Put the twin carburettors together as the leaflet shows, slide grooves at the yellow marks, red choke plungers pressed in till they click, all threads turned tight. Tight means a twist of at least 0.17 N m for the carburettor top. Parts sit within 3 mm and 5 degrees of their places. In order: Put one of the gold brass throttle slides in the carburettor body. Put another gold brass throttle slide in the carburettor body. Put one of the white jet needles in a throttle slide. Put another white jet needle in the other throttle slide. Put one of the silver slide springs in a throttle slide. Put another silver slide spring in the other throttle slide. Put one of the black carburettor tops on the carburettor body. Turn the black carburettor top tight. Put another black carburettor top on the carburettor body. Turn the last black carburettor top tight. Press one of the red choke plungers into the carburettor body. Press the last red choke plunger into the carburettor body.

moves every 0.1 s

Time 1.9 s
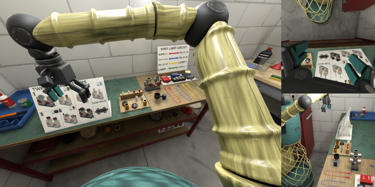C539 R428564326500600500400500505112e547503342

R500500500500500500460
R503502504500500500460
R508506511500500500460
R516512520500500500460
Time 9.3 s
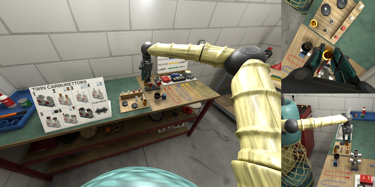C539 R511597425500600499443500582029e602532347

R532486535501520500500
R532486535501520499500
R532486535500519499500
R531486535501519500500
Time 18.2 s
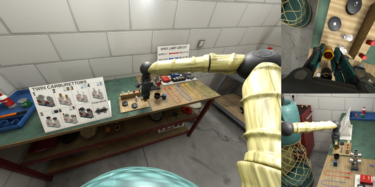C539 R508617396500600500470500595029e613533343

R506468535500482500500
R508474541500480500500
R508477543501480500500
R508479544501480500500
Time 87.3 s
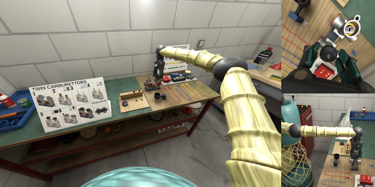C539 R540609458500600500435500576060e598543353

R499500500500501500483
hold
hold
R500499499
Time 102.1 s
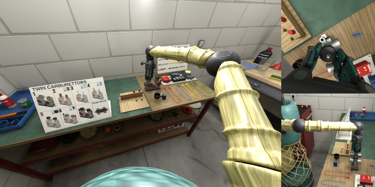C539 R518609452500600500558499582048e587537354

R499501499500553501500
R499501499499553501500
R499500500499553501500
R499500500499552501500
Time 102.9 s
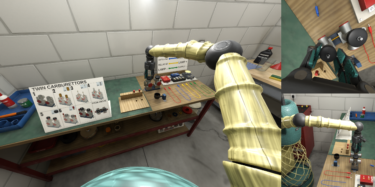C539 R518609452500600500580500440048e582528352

R499500500500552500500
R499500500500553500500
R499500499500553500500
R499499499500554500500
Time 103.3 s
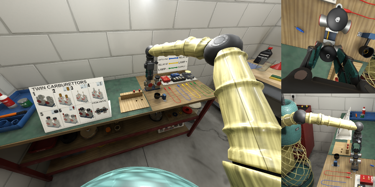C539 R518609452500600500513500401048e577523351

R499499500500555500500
R499499500500552500500
R499499500500534500500
R499499500500513500500
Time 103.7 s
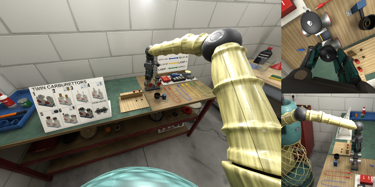C539 R518609452500600499453500412048e573518350

hold
hold
R499499499500500500512
hold
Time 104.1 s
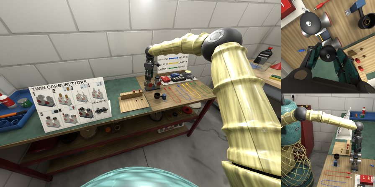C539 R518609451500600500452500412053e573518350

hold
hold
R500500500500497500500
R500500500500479500500
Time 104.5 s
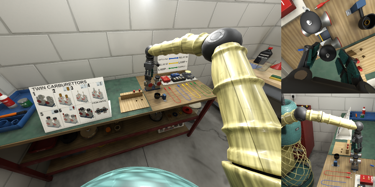C539 R518609451500600500458500409060e573518350

R500500500500459500500
R501500500500449500500
R500500500501446500500
R500500500501446500500
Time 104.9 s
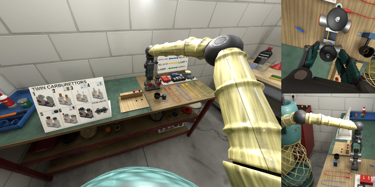C539 R518609451500600500533500406060e578523351

R499500500500447500500e508510503
R500500500500447499500
R500500500500446499500
R500500499500446500500
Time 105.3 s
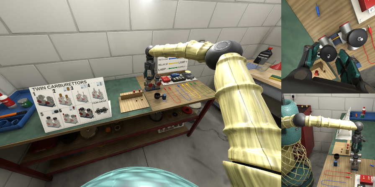C539 R518609452500600500591500459060e582528352

R500500499500447500500
R500500500500448500500
R499500500500449500500
R499501500500449500500
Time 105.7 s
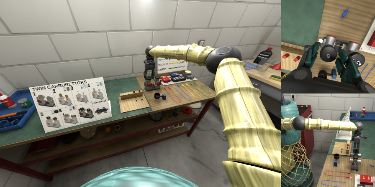C539 R518609451500600500593500536060e585533353

R500500500500449500500
R500500500500449500500
R500500499500449500500
R500500500501449500500
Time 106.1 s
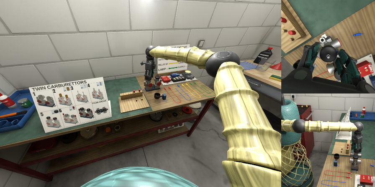C539 R518609451500600500542500591060e588538354

R499500500501449500500
R499500499500449499500
R500500500500449499500
R499499500500449500500
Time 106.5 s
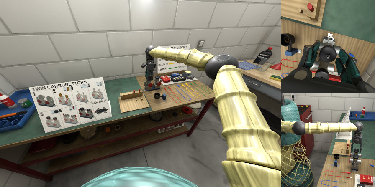C539 R518609452500600500466500594060e589542355

R500500500500449500500
R500500500500457500500
R500500500500477500500
hold
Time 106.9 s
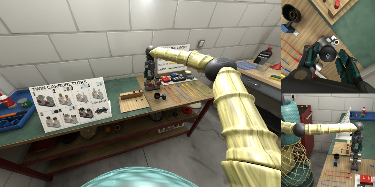C539 R518609452500600500425500567060e590545355

hold
R500500499500500500485
hold
hold
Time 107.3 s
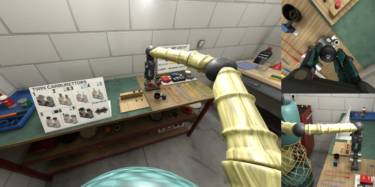C539 R518609451499600500425500567048e590545355

hold
R499500500500509500500e496491499
R499500500500529500497
R499500500500545500500
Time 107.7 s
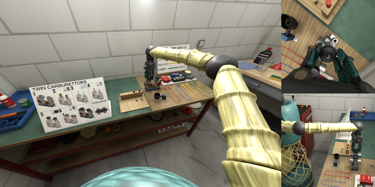C539 R518609452500600500447500585048e589542355

R500500500500551500500
R500500500500553500500
R500500500500553500500
R500500499500552500500e494487498
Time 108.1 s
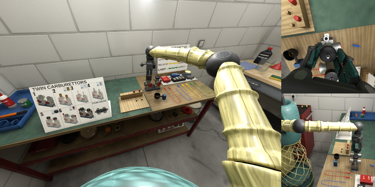C539 R518609452500600500524500597048e588538354

R500500499500552500500
R500500499499552500500
R500500499499552501500
R499499499500553500500
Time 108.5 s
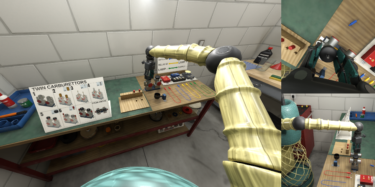C539 R518609452500600500586500551048e585533353

R499499499500553500500
R499499499500552501500
R499499499500552501500
R499499499499552501500
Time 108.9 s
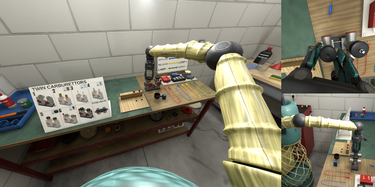C539 R518609452500600501597500475048e582528352

R499499499499552501500
R499499499500552500500e488485497
R498499499500553500500
R498499499500554501500
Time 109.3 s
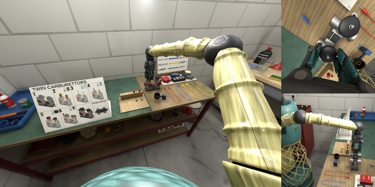C539 R519609452500600500549500413048e578523351

R498499499500554501500
R498499499500555500500
R498499499500555500500
R498499500500555501500
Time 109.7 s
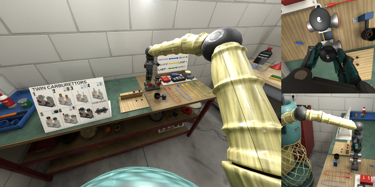C539 R519609452500600500469500405048e572518350

R498499500500543501500e485489496
R498499500500520500500
hold
R498499500500500500500
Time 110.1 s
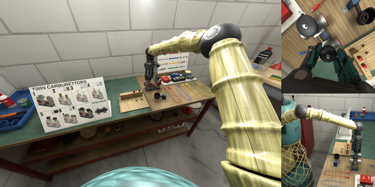C539 R518609451500600500443500418048e569515348

hold
hold
R498499500500499500512
hold
hold
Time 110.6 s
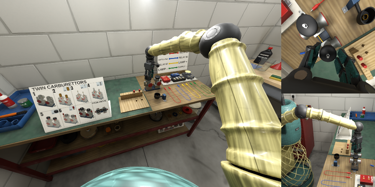C539 R518609451500600500443500418060e568515348

hold
R501500500500488500500
R500500500500466500500
R500500500500450500500
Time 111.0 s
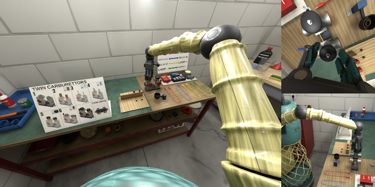C539 R518609452500600500464500407060e571516349

R500500500500446500500
R500500499500446500500
R500499499500446500500
R500499500500445500500
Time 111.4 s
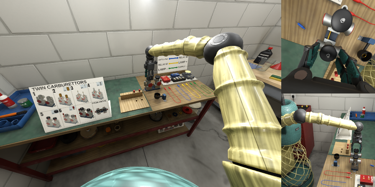C539 R518609451500600500544500410060e577522351

R500500500500445500500
R499501500501446500500
R500501500501448500500e508509502
R500499499500448499500
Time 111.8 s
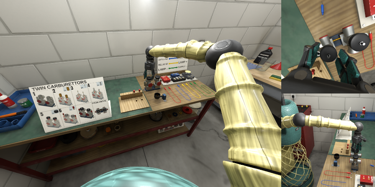C539 R518609452500600500596500471060e582527352

R499499499500448499500
R499501500500448500500
R500500500500448500500
R500500500500449500500
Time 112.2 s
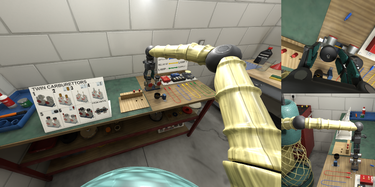C539 R518609451500600500588500548060e585532353

R499500499500449500500
R499500500500448500500
R500500500500448500500
R501500500500448500500
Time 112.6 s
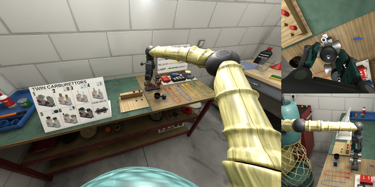C539 R518609451500600500529500596060e587537354

R500500500501448500500
R500500500501448499500
R499500499500448499500
R499500500500450500500
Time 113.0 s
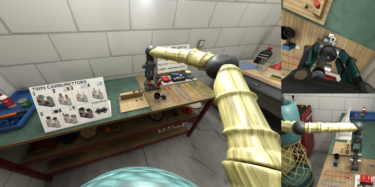C539 R518609451500600500452500588060e589541355

R499500500500466500500
hold
R500499499500498500500
R500500499500500500485
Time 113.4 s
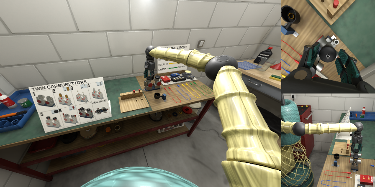C539 R518609451500600500428500570060e590543355

R500500500
hold
hold
R500500500500501500500e499495499
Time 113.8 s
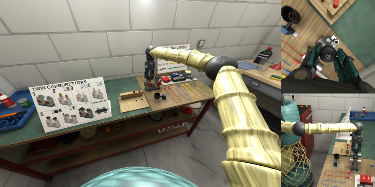C539 R518609452500600500428500570048e590543355

R500500500500518500500e495487498
R499500500500539500500
R499500500500550500500
R500500500500552500500
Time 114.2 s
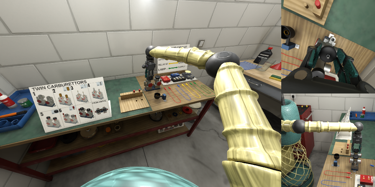C539 R518609452500600500469500595048e588538354

R500500500500552500500
R500499500500552500500
R500499499500552501500
R500499499500553501500
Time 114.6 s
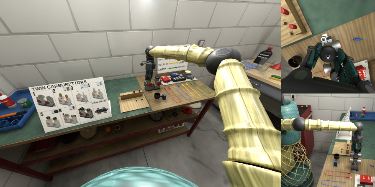C539 R518609452500600500545500589048e586534353

R500499499499553500500
R499499499499552500500e490487498
R499499499499552501500
R499499499500552501500
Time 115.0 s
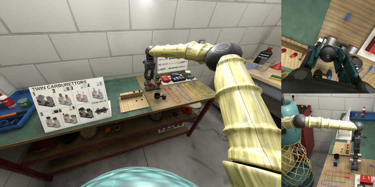C539 R518609452500600500595500530048e583529353

R499499499500552501500
R499499499500553501500
R499499499499553501500
R499499499500553501500e488486497
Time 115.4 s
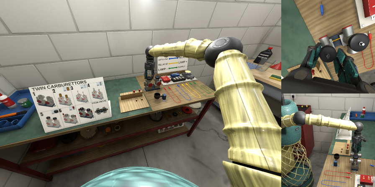C539 R518609452500600500588500453048e579524351

R498499499500554501500
R498499499500555500500
R498499499500555500500
R498499499500555500500
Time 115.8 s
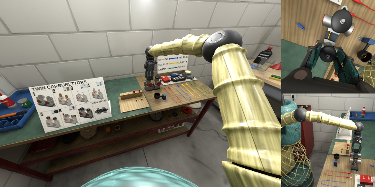C539 R518609452500600500525500403048e573519350

R498499499500555501500
R498499499500555501500e482485495
R498499500500549500500
R498499500500529500500
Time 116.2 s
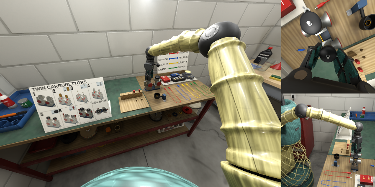C539 R518610452500600500448500415048e566513348

R498499500500510500500
hold
hold
R498499500500499500512
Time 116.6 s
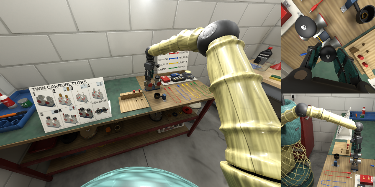C539 R519610451500600500440500420048e565513348

hold
hold
hold
R500500500500495500500
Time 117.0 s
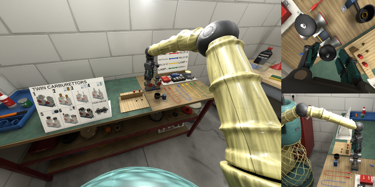C539 R518609451500600500440500420060e565513348

R500500500500475500500
R500500500500455500500
R501500500500446500500
R500500500500445500500
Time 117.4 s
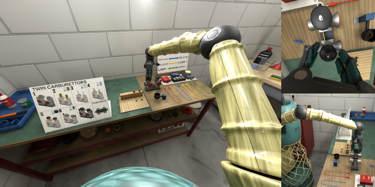C539 R518610452500600500493500400060e571517349

R499499499500445500500
R499500499501445500500
R500500500501445500500
R500500500500446500500e510511503
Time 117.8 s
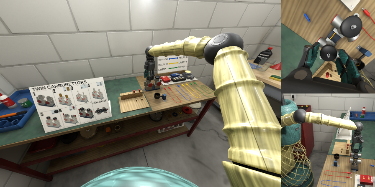C539 R518609452500600500569500428060e578523351

R500501500500447499500
R499500500500447499500
R500500499500447500500
R501500500500448500500
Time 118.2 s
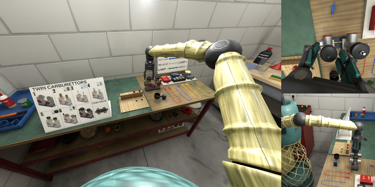C539 R518609451500600500600500500060e582528352

R500500500500448500500
R499500500500448500500
R500500500500448500500
R500500499500448500500
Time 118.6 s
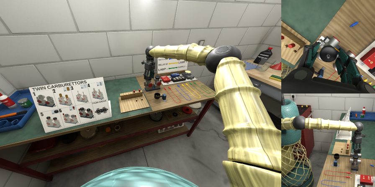C539 R518610452500600500570500571060e585533353

R500500499500448500500e504507501
R499500500501448500500
R499500500501448499500
R500500500500448499500
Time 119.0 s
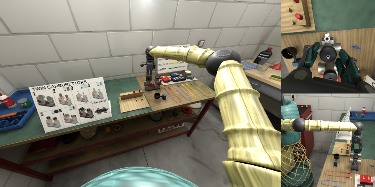C539 R518609452500600500499500600060e587537354

R500500500500448500500
R500500500500448500500
R500500499500457500500
R499500500500478500500
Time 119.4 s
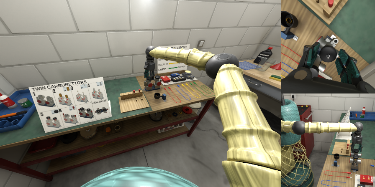C539 R518609451500600500432500573060e589541355

R499500500
hold
R500499499500500500483
hold
